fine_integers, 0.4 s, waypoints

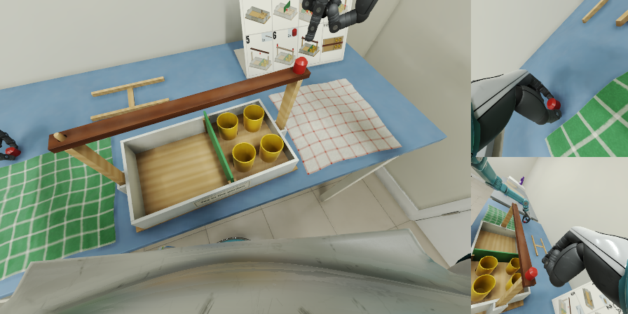R 460 -159 319, 2 34 -94, 32 89 33, 0, tips 21 44 81, 18 48 125, 6 43 74. L 473 639 17, -1 0 -100, -96 -27 1, 15, tips 15 -25 124, 15 -67 126, 6 -44 74. Base. Camera 144 -5 493, 47 -4 -88, -8 -100 0
46041,-15943,31901,-5076,-30173,-5332,0,2133,4368,8073,1753,4793,12459,615,4323,7395,47313,63865,1690,25017,-18908,-82,1503,1520,-2530,12420,1540,-6692,12578,647,-4375,7423,0,0,0

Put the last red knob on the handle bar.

46041,-15946,31899,-5076,-30174,-5332,0,2129,4376,8071,1691,4720,12465,617,4323,7384,47323,63860,1709,25021,-19028,39,0,1514,-2742,12420,1536,-6064,12497,560,-4376,7440,-4,-36,2
